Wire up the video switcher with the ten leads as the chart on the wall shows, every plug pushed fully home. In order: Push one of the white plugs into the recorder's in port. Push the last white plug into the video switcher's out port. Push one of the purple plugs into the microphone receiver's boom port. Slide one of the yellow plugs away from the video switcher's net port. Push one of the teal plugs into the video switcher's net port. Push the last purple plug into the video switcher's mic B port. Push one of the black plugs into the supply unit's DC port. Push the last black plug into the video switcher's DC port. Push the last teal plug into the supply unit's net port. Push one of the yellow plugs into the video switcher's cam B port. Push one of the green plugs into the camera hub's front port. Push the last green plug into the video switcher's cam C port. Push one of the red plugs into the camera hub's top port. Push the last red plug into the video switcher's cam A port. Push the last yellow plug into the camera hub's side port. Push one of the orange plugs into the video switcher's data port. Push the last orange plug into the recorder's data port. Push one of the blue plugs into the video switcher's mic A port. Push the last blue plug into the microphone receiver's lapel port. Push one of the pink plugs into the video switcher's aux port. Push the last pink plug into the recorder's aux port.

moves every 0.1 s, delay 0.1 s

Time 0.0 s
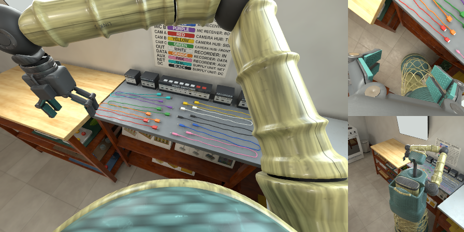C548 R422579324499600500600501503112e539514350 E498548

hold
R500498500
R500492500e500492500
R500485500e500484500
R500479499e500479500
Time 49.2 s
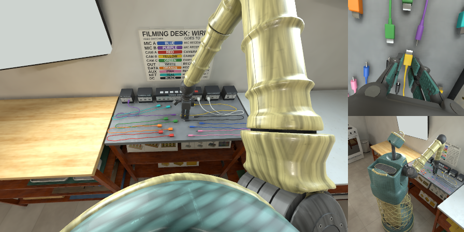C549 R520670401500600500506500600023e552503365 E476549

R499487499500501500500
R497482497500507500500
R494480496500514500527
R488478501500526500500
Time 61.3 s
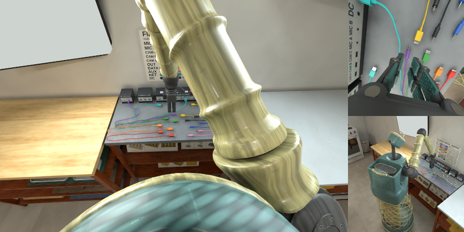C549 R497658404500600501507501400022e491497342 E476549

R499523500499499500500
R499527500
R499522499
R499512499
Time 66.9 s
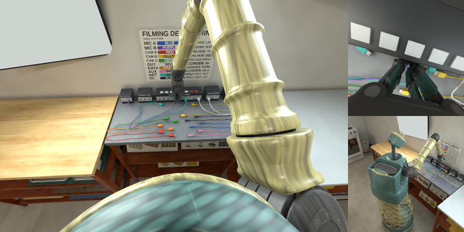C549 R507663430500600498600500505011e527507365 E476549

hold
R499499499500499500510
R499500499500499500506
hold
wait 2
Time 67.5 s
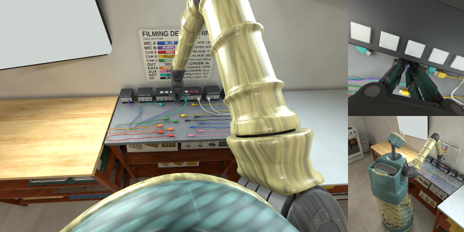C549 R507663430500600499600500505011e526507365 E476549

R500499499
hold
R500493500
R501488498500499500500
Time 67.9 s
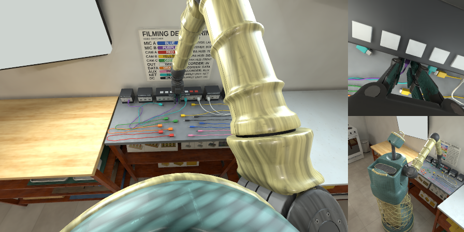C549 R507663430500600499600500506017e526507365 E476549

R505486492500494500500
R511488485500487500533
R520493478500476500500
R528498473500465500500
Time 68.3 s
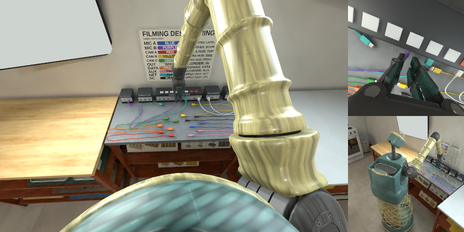C549 R509658427500600499599500516023e530501362 E476549

R532500472500460500500
R534500473500458500500
R534500473500457500500
R534500473500457499500
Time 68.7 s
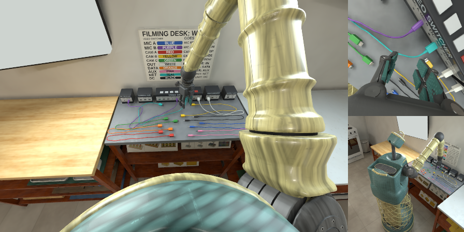C549 R523657415500600500573500568050e548496360 E476549

R533500474500458500500
R531500475500460500500
R526500479500468500500
R518499485500477500500
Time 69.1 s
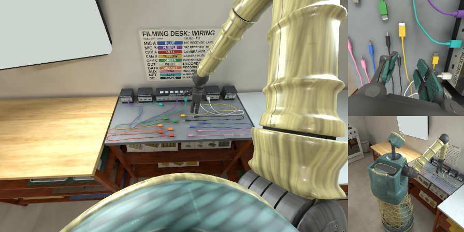C549 R538658404500600500517500599050e569493357 E476549

R509501492499487499500
R503502497
hold
hold
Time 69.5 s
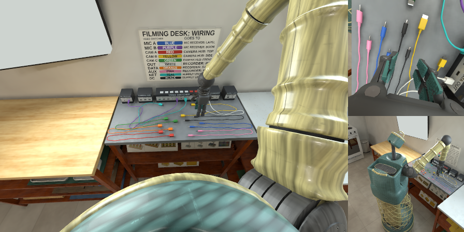C549 R543658399500600500494500600050e576493355 E476549

R500499500
R499499500
hold
hold
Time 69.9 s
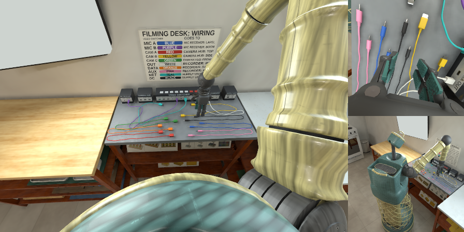C549 R543658400500600500495500600050e576494355 E476549

hold
R499499499
hold
R499500500
hold
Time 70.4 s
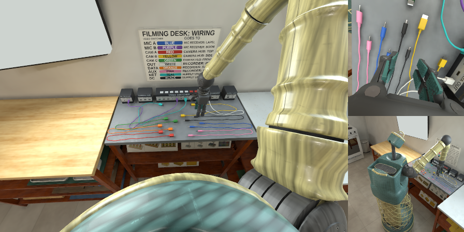C549 R543658399500600500495500600050e576493355 E476549

hold
R499510500500500500472e500507506
R499520500
R499526501
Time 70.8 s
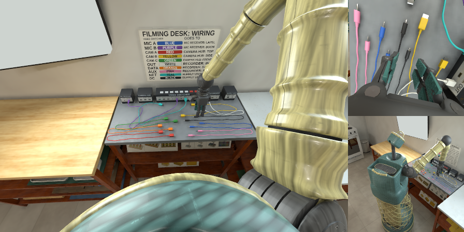C549 R542661400500600500495500600036e575495357 E476549

R499526501
R499517500
R500507499
hold
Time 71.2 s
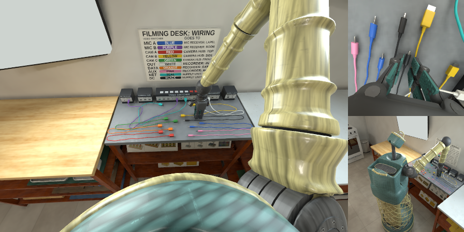C549 R542670400500600500495500600022e571502362 E476549

hold
R500502499500500500478
hold
hold
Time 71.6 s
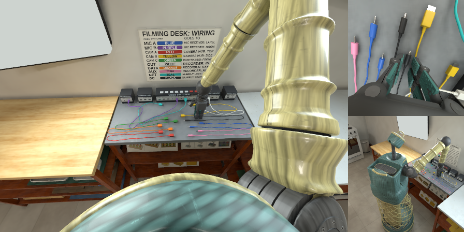C549 R542670400500600501495499600016e570501362 E476549

hold
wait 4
R500493499
R502483500500501500500
R509468504500506500500
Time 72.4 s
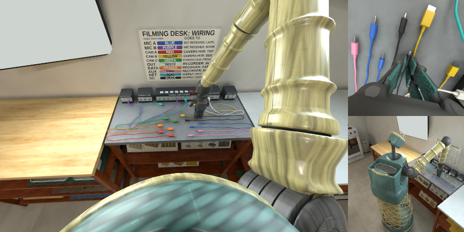C549 R542669400500600500495500600011e571501362 E476549

R519458507500513500500
R534462513500522500500
R546474519499530500500
R552487523499534501500
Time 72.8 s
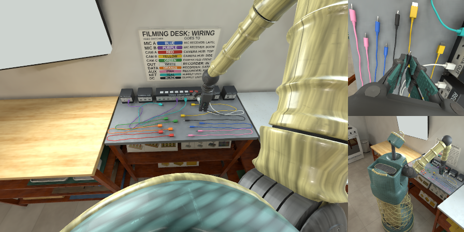C549 R551654404500600501515499599011e581491352 E476549

R555496524500535500500
R555499523500536499500
R554499523501536499500e513507501
R555499523501536499500
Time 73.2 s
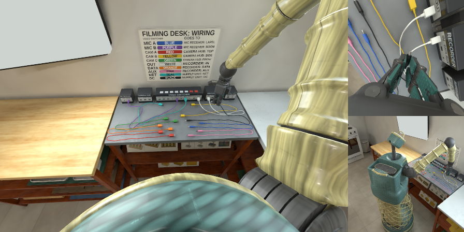C549 R575650414499600500563501578011e592493349 E476549

R556500523501536500500
R553500523501535500500
R548501521500532499500
R537505517500525499500
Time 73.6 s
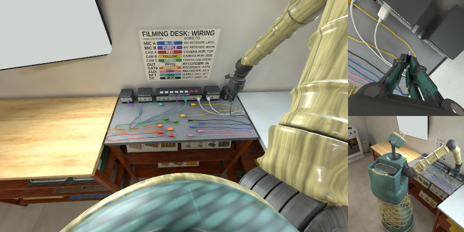C549 R599650424498600501594501533011e598497350 E476549

R525510513501516499500
R513519509501508499500
R503526506
R499524503
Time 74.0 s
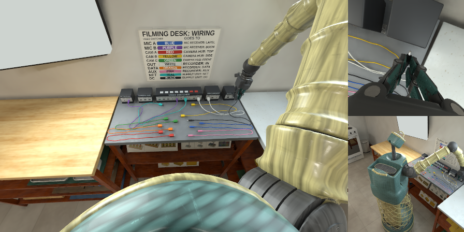C549 R611655431499600501600501506011e599504355 E476549

R498515502
R499506500
R499501500
hold
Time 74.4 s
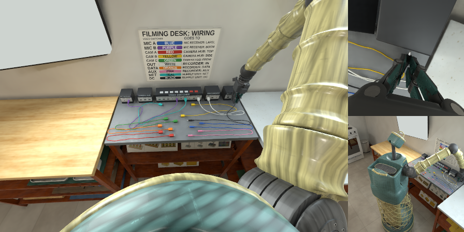C549 R611663432500600501600500506011e599510358 E476549

hold
hold
R500499501
R499498502
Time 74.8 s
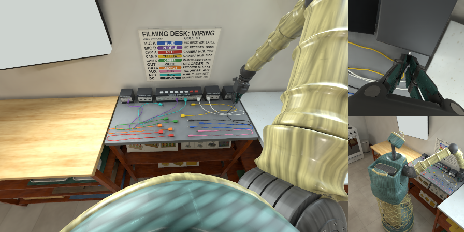C549 R611663432500600502600500506011e599510358 E476549

R499499503
R499499505
R499499505
R499499505
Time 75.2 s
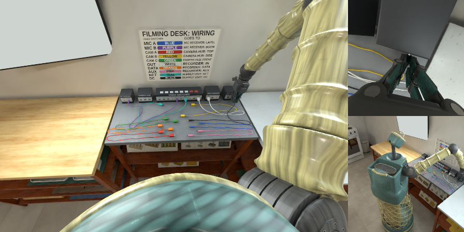C549 R611663434500600502600500506011e599511359 E476549

R499498506
R499498506
R499498508
R499499509
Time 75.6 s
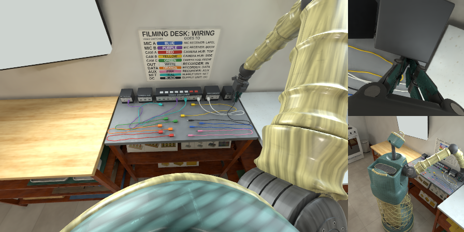C549 R611663435500600500600500506011e599512360 E476549

R499499508
hold
R499499503
R499499501
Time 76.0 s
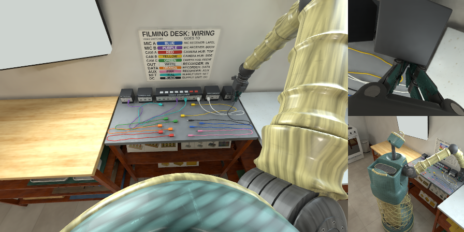C549 R611663437500600500600500506011e599513361 E476549

R499499499
R499498498
R499498498501500500500
hold
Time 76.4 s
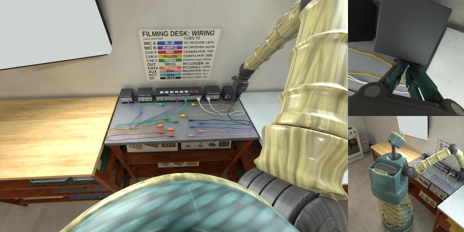C549 R611663436500600501600500506011e598512360 E476549

R499498498
R500498498
R500498498500500500510
R500498498500500500506
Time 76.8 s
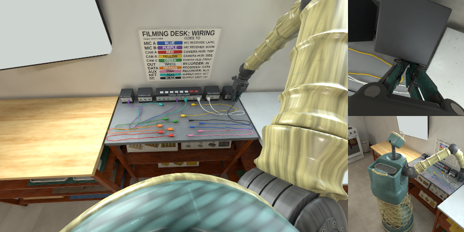C549 R611663436500600502600500506011e599512360 E476549

hold
R499499499
R498499500
R498493500
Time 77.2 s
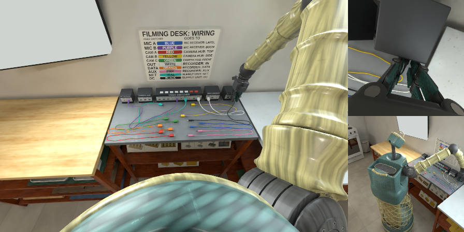C549 R611663436500600502600500506017e599512360 E476549

R498487498
R492486492500496500500
R483488485500491500533
R470493477500483500500
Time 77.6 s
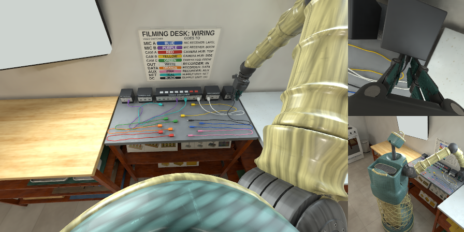C549 R609659434500600502600500508017e598508358 E476549

R458497472499475500500
R450499471499471499500e490485494
R446499472500470500500e487486495
R447500471499470500500e484488497
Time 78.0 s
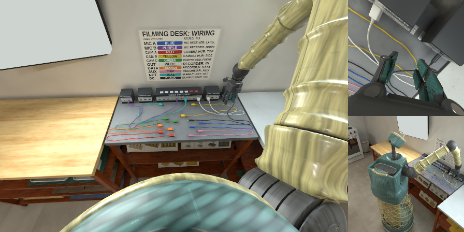C549 R592658423500600502591500542050e595501354 E476549

R447499471499469500500
R446499473499469500500
R446499472499469500500
R447500472499469500500
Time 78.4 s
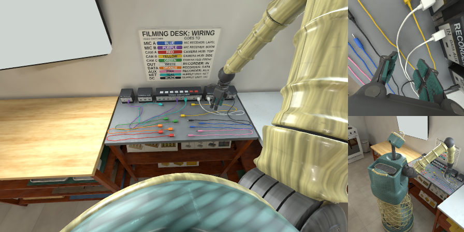C549 R569657411500600501562499579050e585495353 E476549

R447500472500470500500
R448500473500470500500
R450499474499471500500
R460499479499478501500
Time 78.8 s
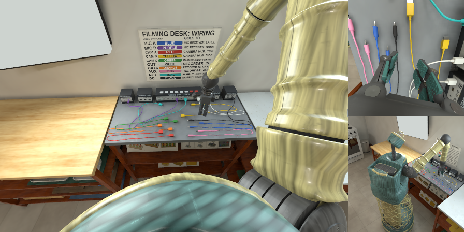C549 R546658398501600501519499598050e572491354 E476549

R473500486499485501500
R487502493500492501500
R496502498
R499501500500500500500
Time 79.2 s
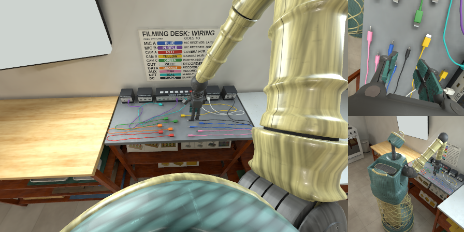C549 R533658391500600500494500600050e564490354 E476549

hold
hold
R499510501500500500470
R499521501
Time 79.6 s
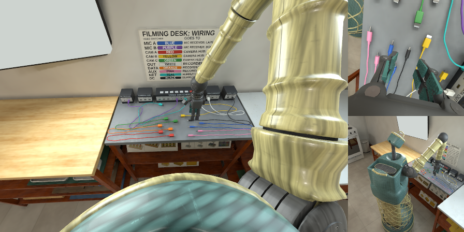C549 R533658391500600500493500600050e564490355 E476549

R499527501
R499526501
R500517500
R500508500500501500480
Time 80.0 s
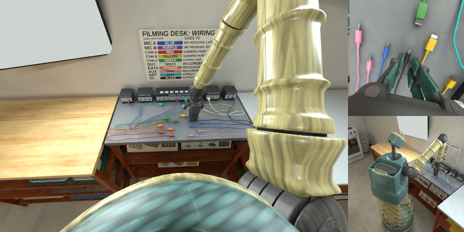C549 R533669392500600500493500600020e558498361 E476549

hold
hold
hold
R500499500
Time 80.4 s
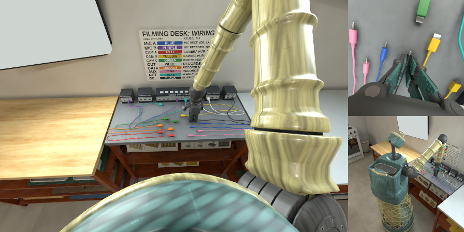C549 R533671392500600500494500600011e557499362 E476549

R500492500
R499481501500501500500
R496466505500508501500
R493457511500517501500
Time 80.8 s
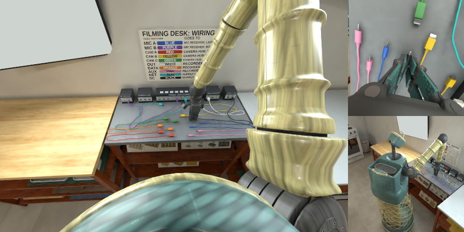C549 R532665393500600500496500600011e559496360 E476549

R489462519500528500500e502480483
R485474526500537500500e487489492
R483487530500541500500
R484496531500542500500
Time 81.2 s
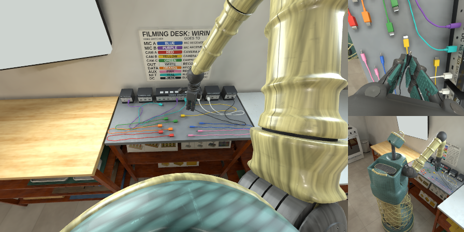C549 R527651402499600500542500591011e560488353 E476549

R485500530501542500500
R484500530501542501500
R483499529501541501500
R484500527501539500500
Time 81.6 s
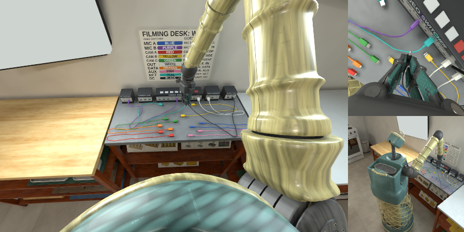C549 R520651415499600501589500546011e545490355 E476549

R487505523501531500500
R491511517501521500500
R496521511501510500500
R499528507501503500500
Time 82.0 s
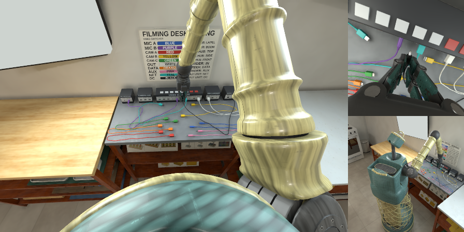C549 R515654425500600501600500507011e532496358 E476549

R500526504
R500516502
R500506501
R500501500
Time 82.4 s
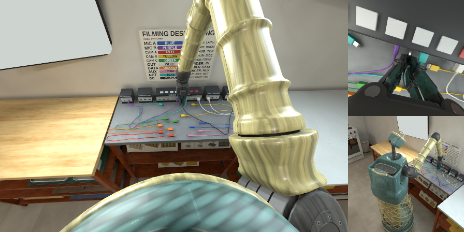C549 R515664426500600502600500505011e530503363 E476549

hold
hold
hold
hold
hold
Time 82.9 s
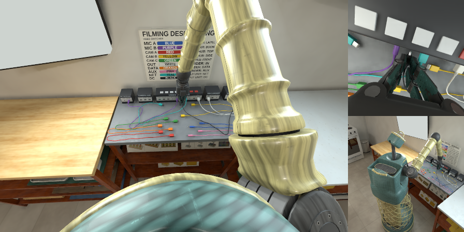C549 R515664427500600502600500506011e530504364 E476549

hold
R501500501
R501500503
R500500504
R499500504
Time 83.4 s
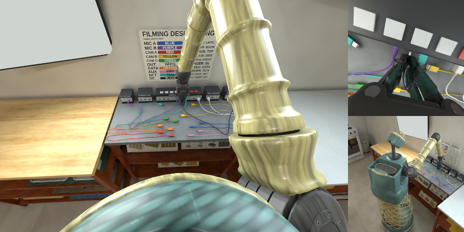C549 R515664427500600502600500506011e530504364 E476549

R499500505
R500499506
R500499506
R500499506
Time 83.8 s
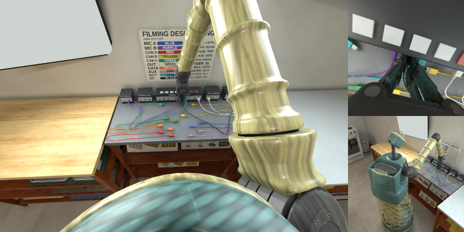C549 R515664429500600501600500506011e530506365 E476549

R500499507
R500499508
R500499508
hold
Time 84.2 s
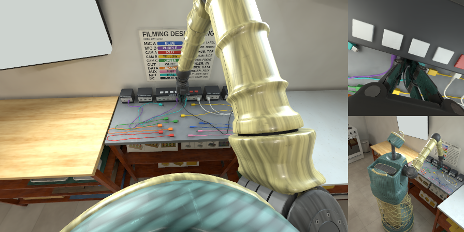C549 R515664431500600500600500506011e531506366 E476549

R500499502
R500499500
R500499499
R501498498
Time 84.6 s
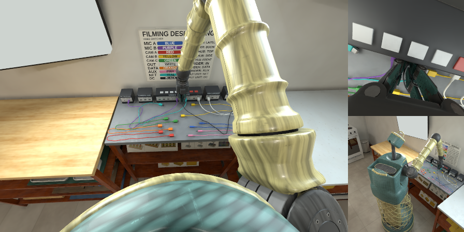C549 R515664431500600501600500506011e530506365 E476549

R501498497
hold
hold
R500498498500501500510
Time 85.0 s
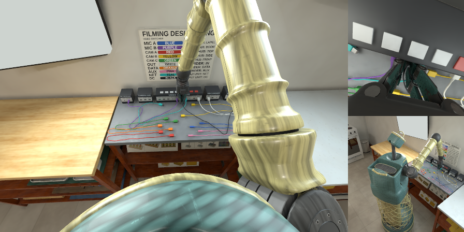C549 R515664431500600502600500506011e531506365 E476549

R501498497500501500506
R500499498500500500500
hold
R499497500
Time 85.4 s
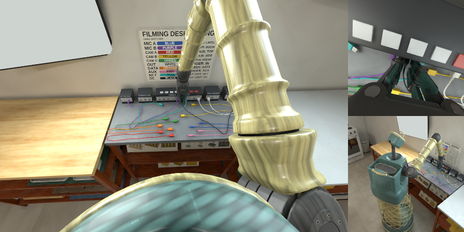C549 R515664430500600502600500505017e531506365 E476549

R500490500
R498485497500503500500
R495485492500508500500
R495490491500508500500e502491494
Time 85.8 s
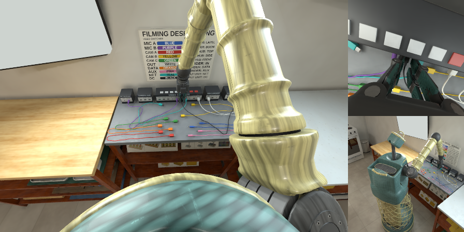C549 R515660430500600502600500504017e530503363 E476549

R498496496500504501500e517496500
Re524501505
R501501500e526503506
Re527504505
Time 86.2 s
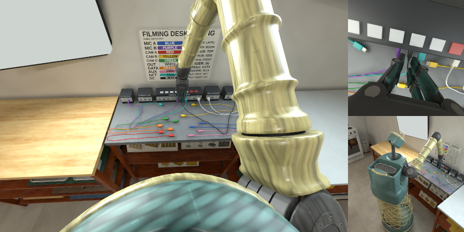C549 R514658428499600502600501496017e535501362 E476549

Re527505505
R499499499e528505505
Re528507506
R500501499499500500500e529509506
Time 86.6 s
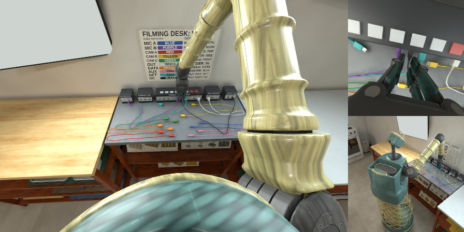C549 R514658428499600502600501496017e547502365 E476549

Re530510505
R496499496500509500533e516504502
R487498490500523502500
R479498486501533503500
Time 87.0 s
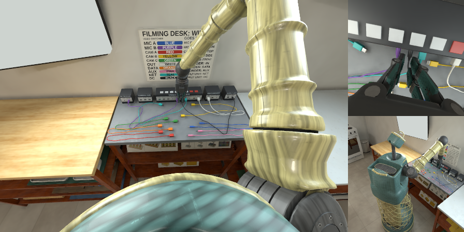C549 R513658427499600501600501491020e557505366 E476549

R477498488501538502500
R478499491501540502500
R479500495502541503500e457492490
R478500497502541502500e456494489
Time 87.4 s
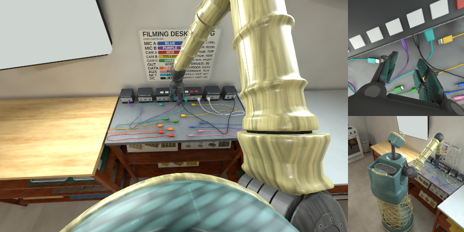C549 R504658422497600504579505439050e541500363 E476549

R476499497502540502500
R475499498503539502500
R477499500503540501500
R477499503503540501500
